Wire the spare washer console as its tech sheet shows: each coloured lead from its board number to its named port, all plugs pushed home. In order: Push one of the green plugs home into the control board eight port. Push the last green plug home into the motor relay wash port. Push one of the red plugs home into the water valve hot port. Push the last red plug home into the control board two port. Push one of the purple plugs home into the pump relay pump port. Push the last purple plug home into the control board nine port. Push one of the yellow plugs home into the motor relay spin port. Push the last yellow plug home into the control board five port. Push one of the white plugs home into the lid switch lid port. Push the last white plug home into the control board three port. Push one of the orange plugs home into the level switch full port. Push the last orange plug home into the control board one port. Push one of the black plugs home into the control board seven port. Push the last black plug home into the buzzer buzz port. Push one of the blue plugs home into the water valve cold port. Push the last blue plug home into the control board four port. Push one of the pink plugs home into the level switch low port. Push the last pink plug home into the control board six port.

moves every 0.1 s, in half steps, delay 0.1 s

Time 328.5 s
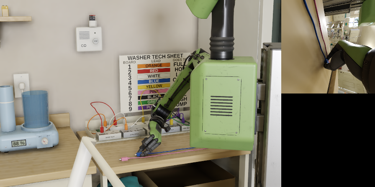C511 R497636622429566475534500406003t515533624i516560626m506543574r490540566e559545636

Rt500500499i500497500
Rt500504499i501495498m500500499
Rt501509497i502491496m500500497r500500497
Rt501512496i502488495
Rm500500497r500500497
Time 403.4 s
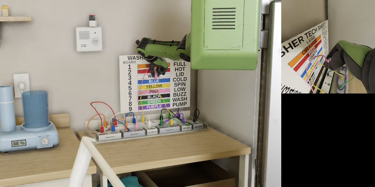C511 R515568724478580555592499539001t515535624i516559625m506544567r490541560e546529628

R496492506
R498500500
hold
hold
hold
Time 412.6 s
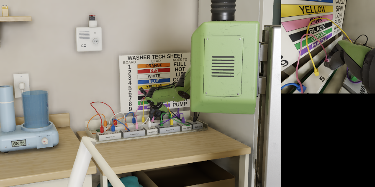C511 R512626724464583544575497567002t516536624i516560626m506545563r490543556e544567623

R510480488496522498500t501497500i500504500
R516468478494532496500t500487500i499511500m500498503r500498504
R520458472494538496500t499485500i499513500m500499504r500499505
R522452468496540496500t498488500m500499509r500499505
R522450466498540498500m500499507r500499505
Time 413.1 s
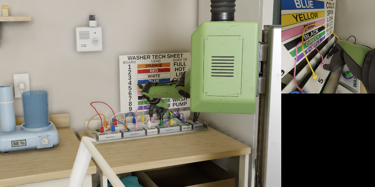C511 R516619719477585547588498547021t516522624i516572626m506544566r490542560e546566624

R519446462500540498500m500500506r500499505
R513444456502538498500r500499504
R483450442504524500500m500501502
R449458431506508504500
R425470423508492506500
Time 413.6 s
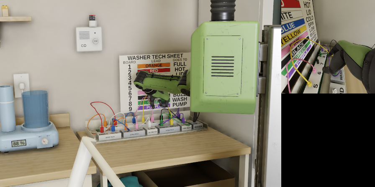C511 R517606708491584553598497520025t515519624i515575626m506544574r490541566e548566624

R421478423508482510500
R421486421508478512500
R425488417506476514500
R427490415504476516500
R429494411504474518500
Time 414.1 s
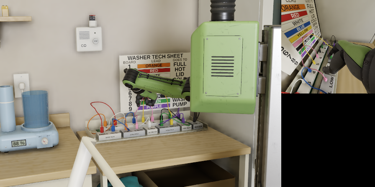C511 R497600688474579556593505536026t515519624i515575626m506544574r490541566e551573620

R433500409502474520500
R439506407500472522500
R443512405498472522500
R445518405496470524500
R449524405494470524500
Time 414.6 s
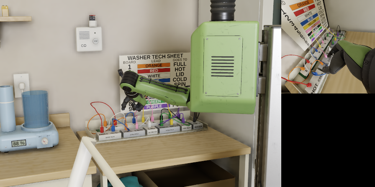C511 R481601664448571548580520557026t515519624i515575626m506544574r490541566e555582613

R453528403492470524500
R457530403490470524500
R459530407490472524500
R467524420490476522500
R477514442494484516500
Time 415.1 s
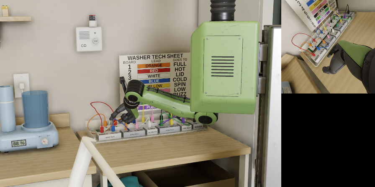C511 R469607639424560527557540572026t515519624i515575626m506544574r490541566e561591603

R488508468496490508500
hold
hold
hold
hold
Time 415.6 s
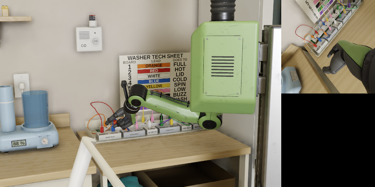C511 R466608633420556521550544574026t515519624i515575626m506544574r490541566e562592601

hold
hold
hold
hold
hold
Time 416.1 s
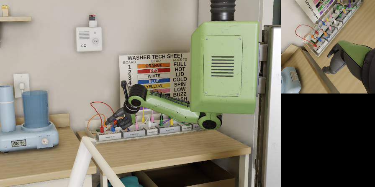C511 R466608633420556520550544574026t515519624i515575626m506544574r490541566e562592601

hold
hold
hold
hold
hold
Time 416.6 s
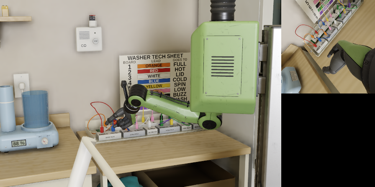C511 R466608633420556521550544574026t515519624i515575626m506544574r490541566e562592601

done
